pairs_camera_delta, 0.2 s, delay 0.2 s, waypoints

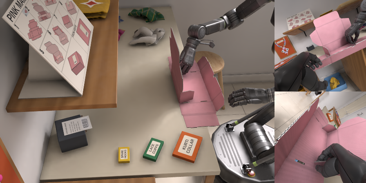R 242 -103 1520, -33 68 65, -15 64 -75, 0, tips 14 36 124, 21 49 123, 5 50 124, -12 50 122, -27 50 109. L 453 44 1299, -48 45 76, 88 32 36, 51, tips 15 -14 124, 21 -80 126, 4 -80 125, -13 -79 121, -27 -81 109. Base. Camera 1750, -2 -75 -66

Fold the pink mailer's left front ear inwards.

R: position x=+2 y=+9 z=+13 rotation rx=+0.7 ry=+0.4 rz=-1.2 grip=+1 thumb thumb_x=+3 thumb_y=+15 thumb_z=-5 index index_x=+0 index_y=-1 index_z=+0 middle middle_x=+0 middle_y=-2 middle_z=-1 ring ring_x=+0 ring_y=-1 ring_z=-1 little little_x=+0 little_y=+0 little_z=+0 | L: position x=-22 y=+21 z=+13 rotation rx=-1.1 ry=+0.3 rz=-0.1 grip=-1 thumb thumb_x=+0 thumb_y=-1 thumb_z=+0 index index_x=+0 index_y=+0 index_z=+0 middle middle_x=+0 middle_y=+0 middle_z=+0 ring ring_x=+0 ring_y=+0 ring_z=+0 little little_x=+0 little_y=+0 little_z=+0 | base forward=+0 left=+0 turn_left=+0.0
